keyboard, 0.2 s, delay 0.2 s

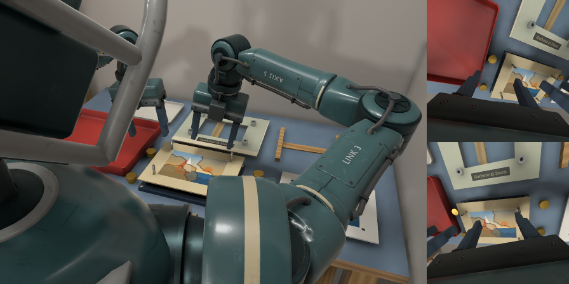R 6 452 669, -15 99 5, 96 16 -21, 72. L -143 453 697, 16 99 -4, 96 -17 -21, 72. Base. Camera 546, 1 57 82, 100 -2 0

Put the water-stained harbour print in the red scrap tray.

R> d8 f2 s13 e2 L> d10 f2 s11 e2
